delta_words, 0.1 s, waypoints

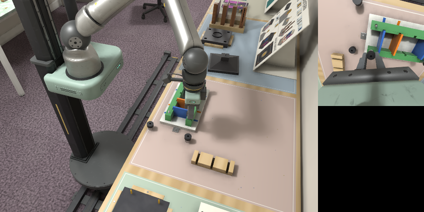R 102 678 646, 0 100 0, 10 0 100, 24. Camera 754, -1 71 71, 100 2 0

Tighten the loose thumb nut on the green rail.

R left 1 tipaway 0 open 16
